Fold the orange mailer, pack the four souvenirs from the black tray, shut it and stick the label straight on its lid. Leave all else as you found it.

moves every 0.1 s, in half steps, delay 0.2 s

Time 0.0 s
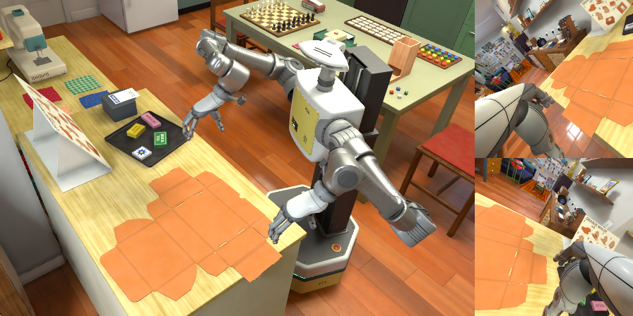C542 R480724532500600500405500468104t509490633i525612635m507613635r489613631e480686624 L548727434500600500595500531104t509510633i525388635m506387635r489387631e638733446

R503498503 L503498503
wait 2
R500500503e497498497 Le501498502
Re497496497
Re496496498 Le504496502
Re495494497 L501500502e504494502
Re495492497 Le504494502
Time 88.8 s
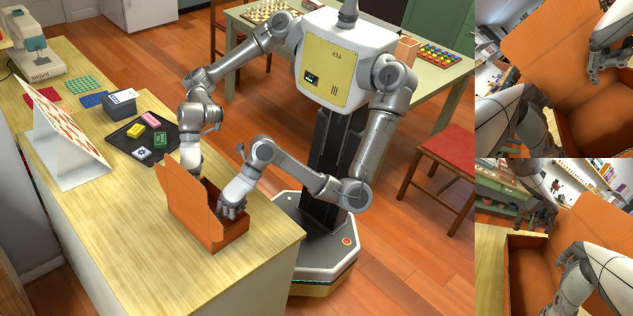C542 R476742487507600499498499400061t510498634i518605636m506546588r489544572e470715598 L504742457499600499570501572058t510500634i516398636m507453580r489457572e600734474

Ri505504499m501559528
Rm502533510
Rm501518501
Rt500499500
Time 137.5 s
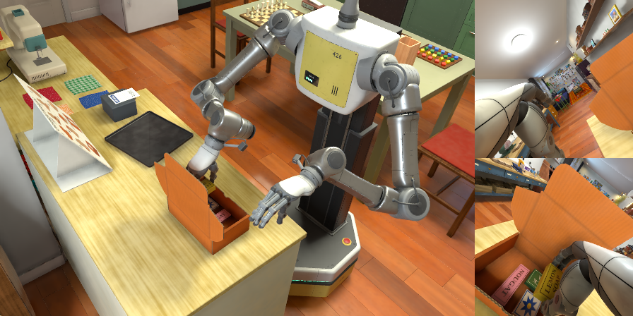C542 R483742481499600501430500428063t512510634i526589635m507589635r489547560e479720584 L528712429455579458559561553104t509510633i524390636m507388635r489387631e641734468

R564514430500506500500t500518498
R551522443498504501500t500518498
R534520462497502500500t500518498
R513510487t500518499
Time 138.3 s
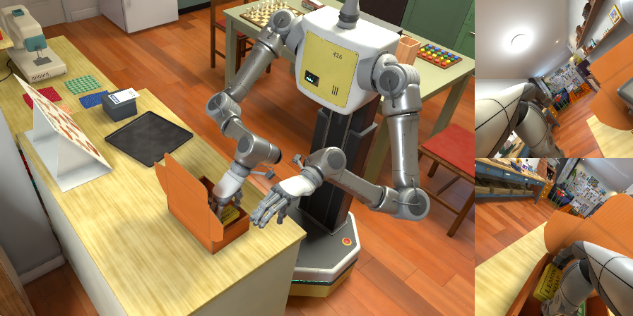C542 R501747461500600501426500432063t512510634i526589635m507589635r489547560e495718561 L528712429455579458559562553104t509510633i524390636m507388635r489387631e641734468

Rt499518498
R497498505t499518498
Rt499518498
Rt499518498
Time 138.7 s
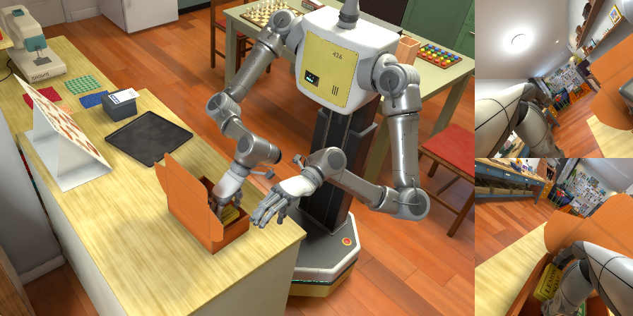C542 R501747461500600500426500432063t512510634i526589635m507589635r489547560e495718561 L528712429455579459559562553104t509510633i524390636m507388635r489387631e641734468

Rt499518499
Rt499518499m500490498
R500504503t499518499
R500532503t499519498
R498562504t499519498e509518511
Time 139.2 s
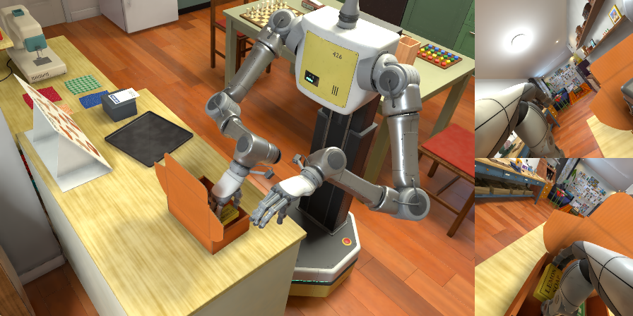C542 R501747461500600500426500432063t512510634i526589635m507589635r489547560e495718562 L528712429455579459559562553104t509510633i524390636m507388635r489387631e641734468

R500574503t499519498e510520512
R501570504t499518498
R501554504t499518498
R500536503t499514499i499494500m500493499
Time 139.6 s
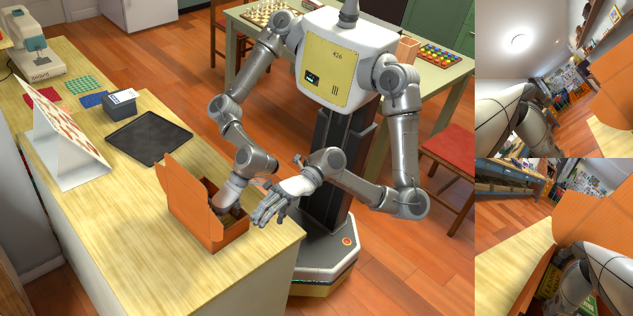C542 R500760461500600501426501432063t512510634i526589635m507589635r489547560e496722564 L528712429455579459559562553104t509510633i524390636m507388635r489387631e641734468

R500518503t500505500i500498500m500497500
R500504503t500499500i500501500m500501500
hold
Ri500501500m500501500
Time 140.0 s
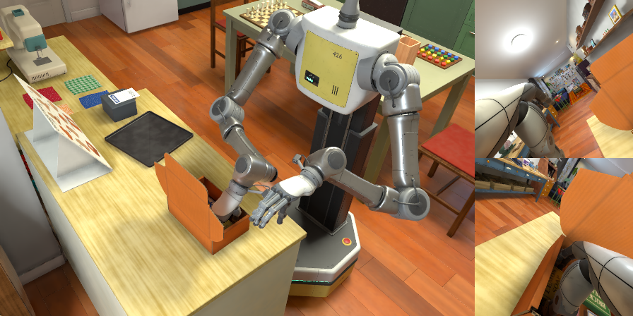C542 R500767461500600501426500432065t512508634i526590635m508590635r489547560e498725565 L528712429455579459559562553104t509510633i524390636m507388635r489387631e641734468

Rt500499500i500501500m500501500
Rt500497500i500503500m500503500
Rt499494500i500507500m500507500r500498503
Rt499496500r500497507
Rt500499500m499504500r500497507
R500474503r500499506
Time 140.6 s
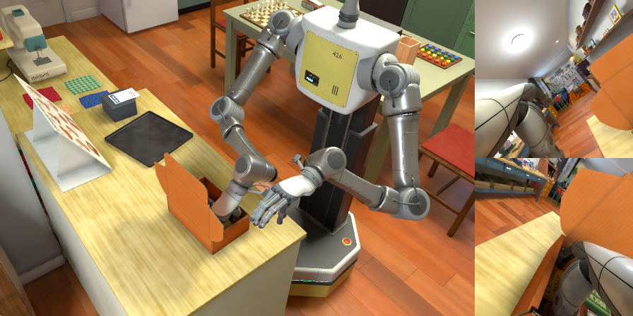C542 R500768461500600500426500432076t511504634i526596635m508595635r489546562e498725565 L528712429455579459559562553104t509510633i524390636m507388635r489387631e641734468

R500436503t500501500r500500504
R499406506t501503500i500496500m500496500r500500504e479466484
R500394510t501505500i500494500m500495500e475460482
R494400531500500503500t501505500m500495500e463464499
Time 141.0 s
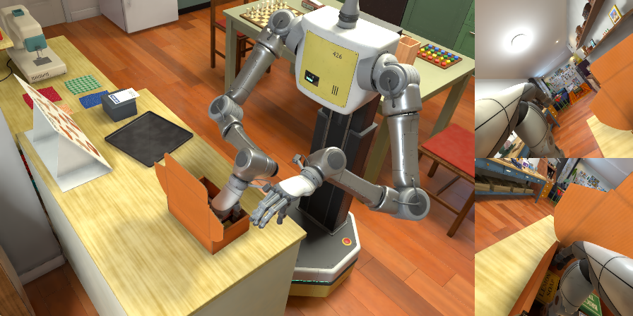C542 R500756461500600500426500432076t511504634i526597635m507597635r489544570e496721564 L528712429455579459559562553104t509510633i524390636m507388635r489387631e641734468

R486420563497498503500t501505500i500495500m500495500e451482532
R469442582494496505500t501505500i500496500m500495500e444498561 L484494518497500503500
R446460585491496508500t500502500i500499500m500499500e443504579 L457492545492500506500
R426470578489496509500t500508500i499496500m500497499r500500498e445502588 L436490564489500512500
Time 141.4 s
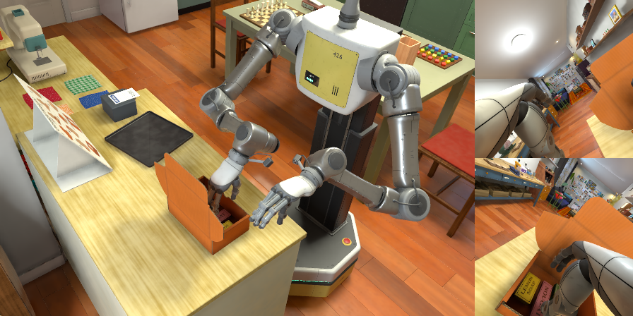C542 R497739472497600497427496431063t512511634i526589635m507590635r489544572e486718570 L527712430454578458558562552104t509510633i524390636m507388635r489387631e640735468

R416478571488494507500t500501500i500499500m500499500r500500499e449498593 L427490572485500517500
R413478568488494507500t500506500i500496500m500496500r500500499e452496596 L424492575482500519500
R415478566489496509500t500498500i500501500m500501500r500500501e457492596 L427492575481500521500
R416478568489496509500m500501500 L427492575481500521500
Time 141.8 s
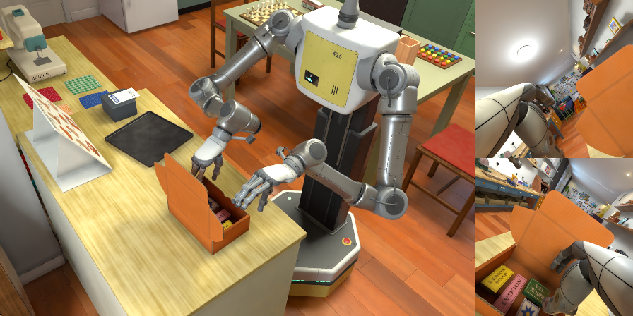C542 R482734485492599488430486429057t513515634i526587635m507588635r489544570e477718585 L514710442447570452552572547104t509510633i524390636m507388635r489387631e629741475

R416478568488494507500 L426492573482500522500e435526566
R415478566486494509500 L421492564482500522500e436518557
R412478563488496510500 L412496551481502521500e439498526
R412482543489496509500 L412500535484502518500e444480494
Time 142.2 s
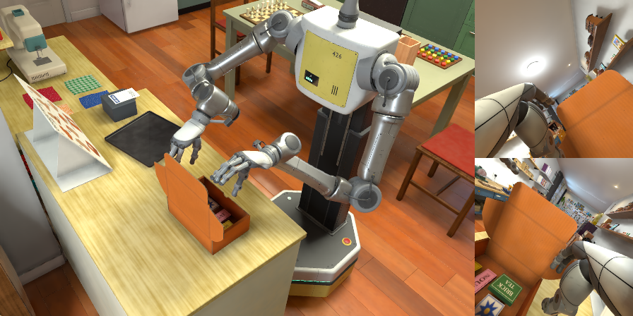C542 R463729499487597479435476428058t513514634i525588635m507588635r489544571e469716607 L497707457438553442539585536104t509510633i524390636m507388635r489387631e614748490

R409486509488494507500 L423502516489502514500e448466468
R413490475486494509500 L444506501492502509500e461468465
R422494445489496509500 L471514496e481482480
R443496433492498506500 L490520498e495494494
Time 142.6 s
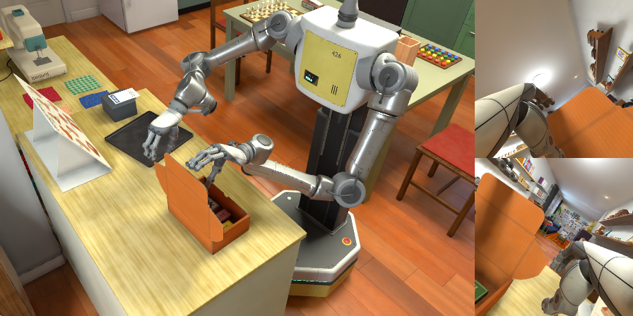C542 R440726504482593468440464429058t513513634i525588635m507588635r489544571e465711623 L477707463432538437528592525104t509510633i524390636m507388635r489387631e600744489

R472496430 L502524499
R491496448497500503500 L510520502
R503496475 L517512512
R505498493 L522506518
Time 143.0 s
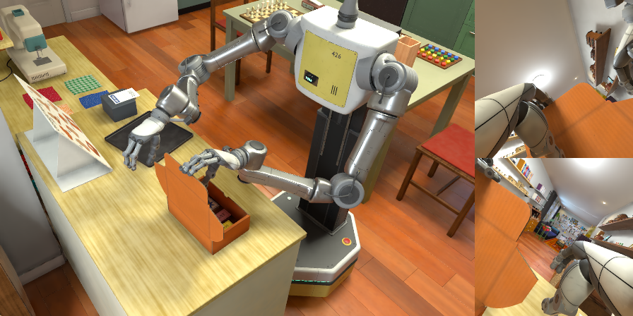C542 R431725491480592465442460429058t513513634i525588635m507588635r489544571e465710614 L476712463432538437528593525104t509510633i525388635m507388635r489387631e600743489

L522504518
L521506516
L520508515i500503501
L519510513i500504501
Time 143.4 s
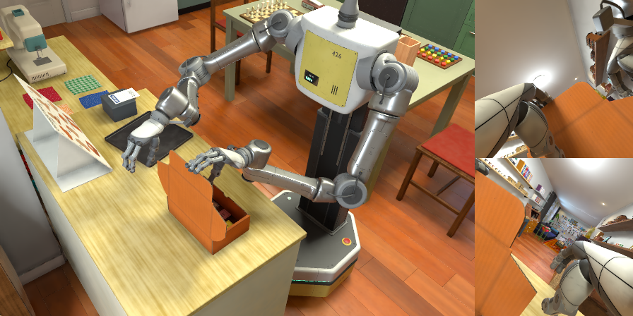C542 R431725490479591465442459429058t513513634i525588635m507588635r489544571e465710611 L480713467431537438528593525104t509510633i525385634m507388635r489387631e604746491

L516514510i500505502
L516520510i500507502r499501500
L516528510
L516536510i500510504
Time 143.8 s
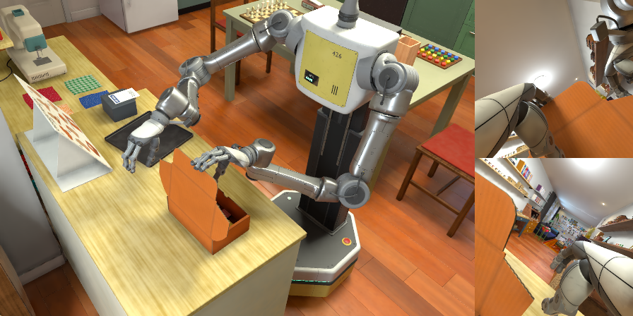C542 R432725490479591465442459429058t513513634i525588635m507588635r489544571e465710611 L483714470431537438527593525104t509510633i525383633m507387635r489385631e606748493

L515544509i500513504m500501501r500503501e521508504
L515540509505500496500e518508506
L517536512507500492500i500508502e516510513
L517532512511500488500e511510520
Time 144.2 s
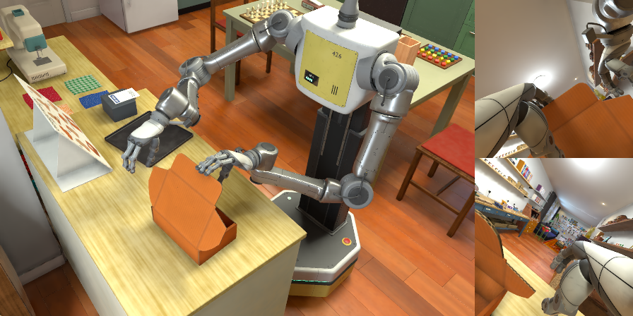C542 R431725489479591465442460429058t513513634i525588635m507588635r489544571e465711611 L486721472431537438528593525104t509510633i525389635m507387635r488387631e610750494

L516534510515498483500i500504501r500499500e508510522
R503498500 L509536505516498482500i500503501
L500540500516500482500i500502501
L504516502513500484500i500501501e492498496
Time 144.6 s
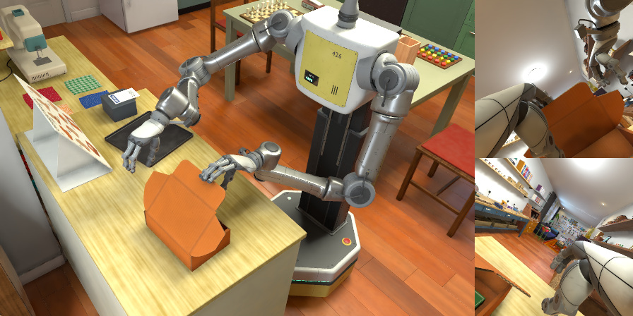C542 R432725490479591465442459429058t513513634i525588635m507588635r489544571e465711611 L489730475436551442537586534104t509510633i525391636m507387636r488387631e614752499

L521472514513500487500e490488475
L535440528513500487500i500501500e485488481
L539432535510500487500e479494499
L530448527507500489500i500497499e478496505
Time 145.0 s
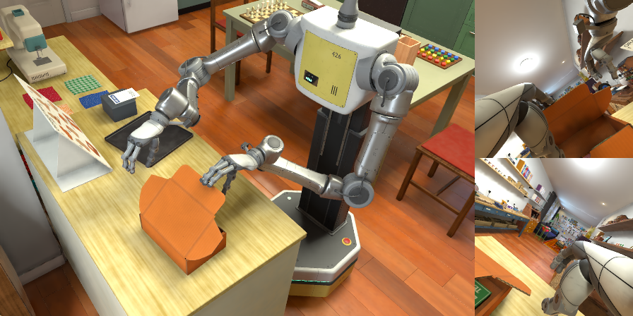C542 R431725489479591465442460429058t513513634i525588635m507588635r489544571e465711611 L492729477441561447545579542104t509510633i525392636m507387636r488386631e613752497

L516474513i500495498e487498503
Li500494498e494500499
Li500494498
Li500493498
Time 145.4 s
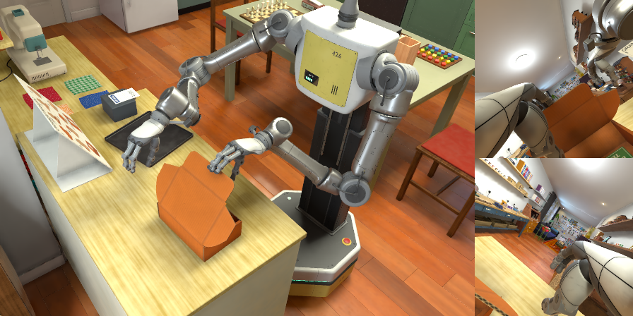C542 R431725490479591465442459429058t513513634i525588635m507588635r489544571e465711611 L497721482445567450550574545103t509510633i525393636m507387636r488386631e610751498

Li500494498
Li500495498
R506498501 L502498499
Li501498499
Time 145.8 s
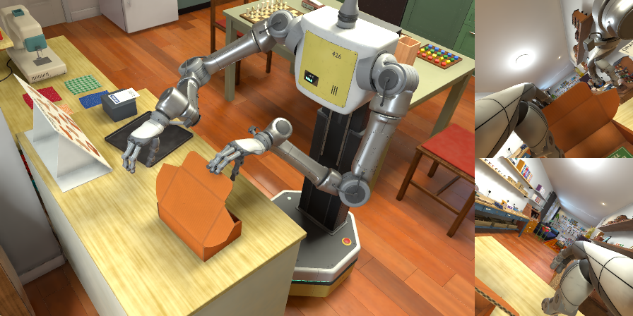C542 R431725489479591465442459429058t513513634i525588635m507588635r489544571e465711611 L496721481445567450550574545104t509510633i525386634m507387636r488386631e609751498

R504498499
Li501498499
hold
R505498503t500502500i500498500m500498500 L502498499501500502500t500498501i500499500m500502500r500502500
R517504527501500494500t501506500i500495500m500495500 L497496497503500503500t500495501i500501500m500501499r500505500
R530512553500500487500t501509500i500492500m500492500 L493494495505502506500t500490502i500504501m500502500r500506500
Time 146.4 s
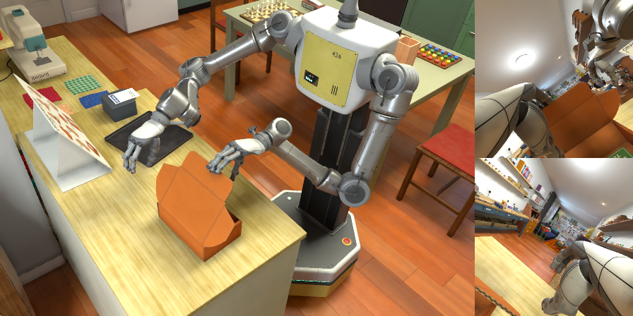C542 R432725489479591465442459429058t513513634i525588635m507588635r489544571e465711611 L496721481445567450550574545104t509510633i525388635m507387636r488386631e609751498

R536514566500502484500t502510500i500490500m500490500 L495492497505506506500t500490502i499505502
R536516566502502483500t502510500i500489500m500489500e502502560 L500492497505508506500t500490501i499505501m500503500r500503500
R539518561502500483500t501509500i500490500m500490500e503498557 L502494493506510508500t499495500i500504501
R544518557502500483500t501504500i500495500m500495500 L501496492506510508500t499499500i500501500m500501500
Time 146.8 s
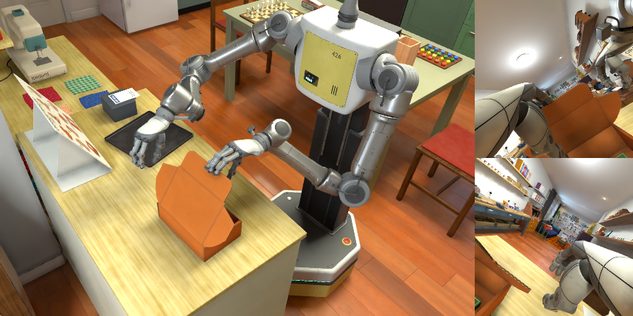C542 R437728499486592465439464430042t514522634i525580635m507580635r489544571e466713620 L495720481442567453548575546095t510501635i525390636m507389636r488392631e609751497

R553522547502500483500t500502500i500497500m500497500 L501498492507510505500t499501499m500501500r500501500
R561524531502500483500t500499500i500499500m500499500 L501496494507508505500t499500499i500498499r500501500
R566524508503500485500t500505499i500496499m500497499r500500499 L501496494505508506500t499499500r500501500
R568522489503500485500t500501500i500499500m500499500r500499500 L501496494504508505500t499497500i500499499m500502500r500502500
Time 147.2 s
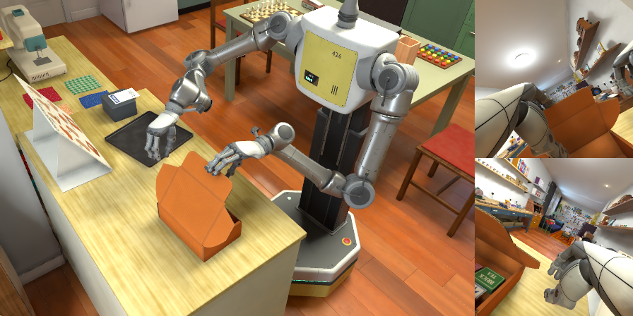C542 R447732511497594465434472430025t515529634i525571635m507571635r489544571e468714632 L494719479436566460548575546086t511497635i524397637m506391635r488394631e612750494

R567520471500502484500t500501500r500499500 L499496493503504503500t499496500i500499499m500503500
R562520462500502484500t500507498i500496499m500496499r500500499 L499494496t499495500i500499499
R561520458502500483500t500500501i500501500m500501500r500501500e511520450 L497494497t499495500i500499499m500502500r500501500
R558520458502500483500t500499501 L499494496t499494500i500499499m500503501r500502500
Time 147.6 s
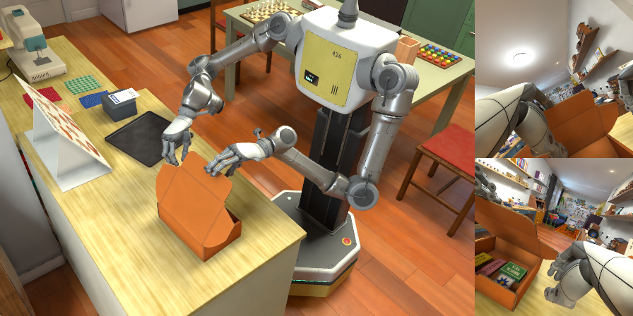C542 R463738508509594466430481431021t515531634i525569635m507569635r489543571e473722627 L493718478432565466548575546079t511493635i524401638m506394635r488396631e614750493

R552532463500500484500i500503501r500500501 L499496496498500501500t499494499i500499498m500503500
R543544468500500487500 L500496497t499496499r500502500
R531550478500500490500 L499494498t499493499i500503498m500504500r500503500
R521550485t500502500i500498500m500499500 L497494497t499493499i501506499m500507500r500506500
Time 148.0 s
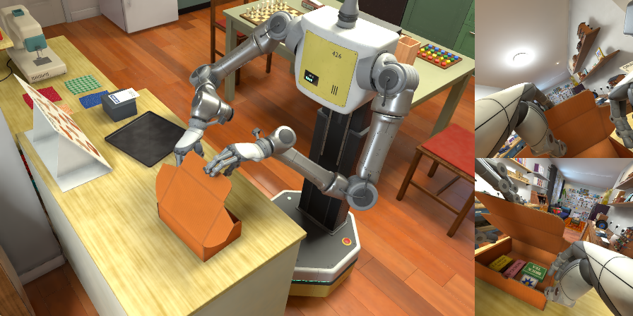C542 R473743500519592467429490431021t516532634i525569635m507570635r489544571e475726620 L492718477432564465548575546071t512488635i524403639m506397636r488398631e613749492

R512542490t501506500i500494500m500495500 L497494497t500487498i500510499m500509499r500508500
R508530494 L497494497t500492498i500508499m500508499r500508500
R504518499t501505500i500494500m500495500 L497494497t499491498i500507499
Rt501504500i500494500m500495500 L497492497498500501500t498498500i500502500
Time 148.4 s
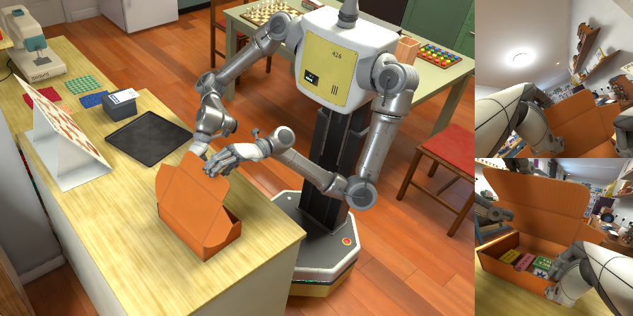C542 R478753496523591467428493430017t516534634i526567636m507568635r489543571e481731617 L491717477432564465548575545055t514479634i524409636m506405635r489404631e612749492

R503498500t501504500i500494500m500495500 L499492498t498497500i500502500m500501500e496494488
Rt501504500i500494500m500495500 L500494497t500492499i500510499m500510500r500503500
Rt501504500i500495499m500495500 L499494496t500489497i500512498m500511499r500506500
Rt500499500i500498499m500495500 L497492497t499493499i500508499m500508500r500509500
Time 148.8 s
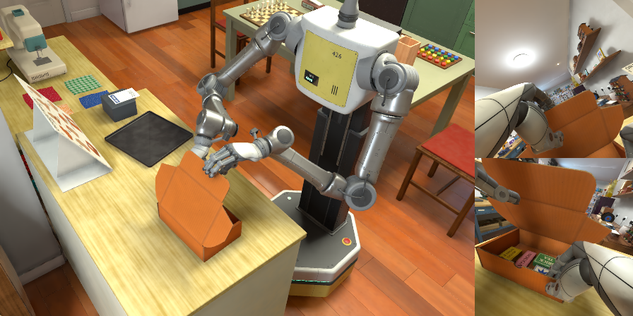C542 R478756496523591467428493431004t517540634i526560636m507561635r489543571e482733617 L490716476431564465547576545044t515472633i524414636m506409635r489409631e611748490

Rt501505498i499495498m500499499 L497492497t499495499i500504499m500503500r500508500
Rt502514495i498492497m500497497r500500497 L497492497t499495499i500505499m500505500r500506500
Rt503522491i497489496m499494495 L497494497t500492498i500507499m500507499r500506500
Rt502522491m499493496r500500497 L499494498498500501500t499496500i500505500r500507500
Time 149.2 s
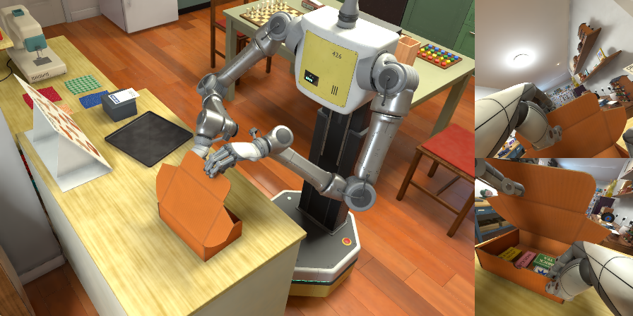C542 R479756496523591467428493431000t517540635i526557636m507557635r489543571e482733617 L490715475431564465547576545024t517463631i524425634m506420634r489418631e610747489

Rt502521492r500500497 L499492498t499496500i500504500
Rt502520492i497488495r500500497 L500492497t498500500i500501500
Rt502520492r500500497 L500494497t499494498i499505499m500505500r500504500
Rt502520492r500501497 L497494497t499497499m500504500r500505500
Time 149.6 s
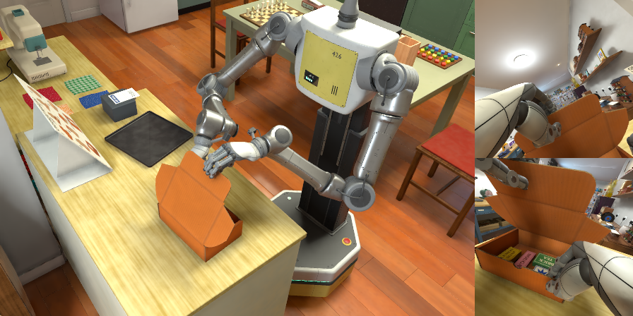C542 R479756496523591467428493431000t517543634i526557636m506557634r489543567e482733617 L489713474431563464547576544012t518457631i524431634m506426634r489426631e609747489

Rt502520492r500501497 L497492497t499495499i500505499m500504500
Rt502520492r500501497 L499492498t499495499i500505499m500504500r500503500
Rt502520492 Lt499494498i500505499r500502500
Rt502520492r500501498 Lt499493498i500506499m500503500r500503500
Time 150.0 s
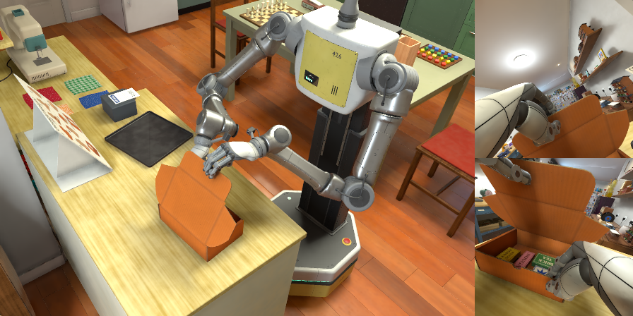C542 R479756496523591467428493431000t517543634i527556636m506557634r489544563e482733617 L488712473431563465547576545004t518453630i524435633m506431634r489431631e608746488

Rt502520492 Lt499493498m500503500r500503500
Rt502520492r499502499 Lt499493497i499507498r500503500
Rt502520492 Lt500492497i499508497m500503499r500503500
Rt502520492 Lt500492497
Rt502520492 Lt500492497i499509497
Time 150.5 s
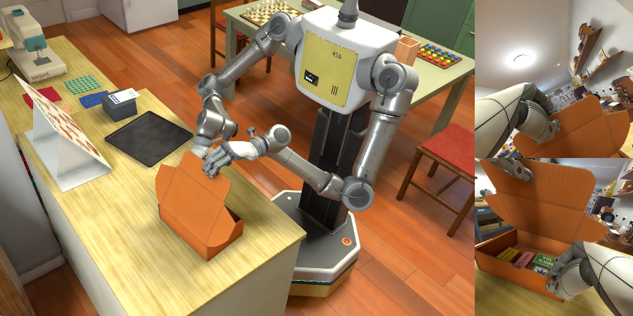C542 R479756496523591467428493431000t517543634i527556636m506557634r489547560e482733617 L488712473431563465547576545000t519451630i524436634m506436634r489436631e608746488

Rt502520492 Lt500492497m500502500r500501500
Rt502520492i496488495 Lt500491497
Rt502520492 Lt500491497
Rt502520492 Lt500490496i499510497m500502499r500501500
Rt502520492 L501498502t500490496m500503499r500502500
Rt501520492 L503500503493498508500t500490496
Rt501520492 L503506503485496520500t500490496r500504499
Rt501520492m500494497 L500510500479498528500t500489495i499511496e528524534
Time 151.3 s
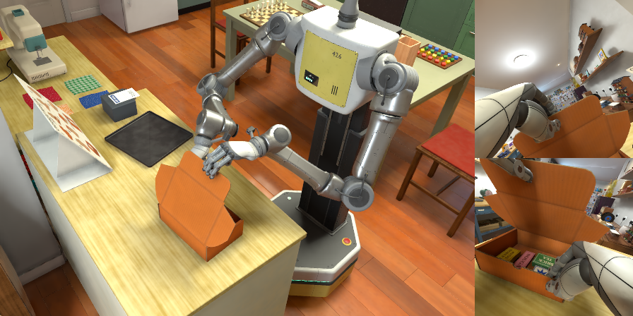C542 R478756496523591467428493431000t517543634i526556636m506557634r488547560e482733617 L488712473430561463545578544000t519451631i524436634m506437634r489438632e608747489

Rt501520492 L496510495474502529500t500489495e526518525
Rt501520492 L490512488478502523500t500489495m500503499e514510514
Rt501520492 L482512481484500515500t500490496e498502504
Rt501520492i496487494 L478510476486500511500t500490496i498512496r500505498
